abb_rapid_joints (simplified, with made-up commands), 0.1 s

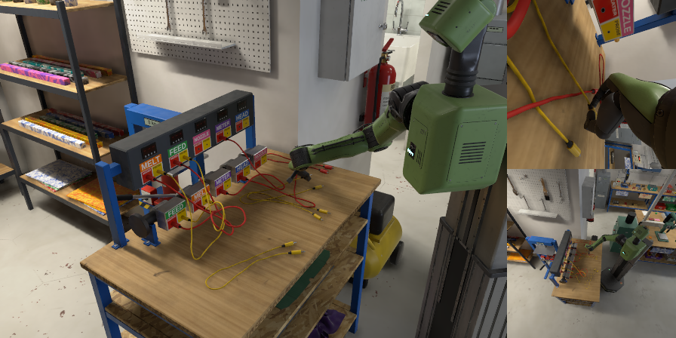R joints -13 50 101 -104 60, 275 -551 25, -54 -26 -80, 39 -92 3, 1, tips 17 34 107, 18 57 108, 7 44 65, -10 41 58. Torso joints 793. Base. Camera 624 887 855, -9 -88 -47, -99 12 -3
MoveAbsJ [-13.3,49.8,101.3,-104.2,59.6], v10, fine, tool0;
g_MoveTo 1.4;
Set_thumb [17.5,33.8,106.6];
Set_index [18.4,56.8,108.0];
Set_middle [6.6,43.7,64.6];
Set_ring [-10.0,41.1,57.6];
Set_torso [792.6];
Set_base [0.0,0.0,0.0];

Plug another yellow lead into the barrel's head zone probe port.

MoveAbsJ [-18.0,54.6,101.0,-90.7,56.5], v600, fine, tool0;
g_MoveTo 0.0;
Set_thumb [17.8,40.1,103.4];
Set_index [19.9,49.2,104.0];
Set_middle [6.6,43.7,63.5];
Set_ring [-10.0,41.2,57.4];
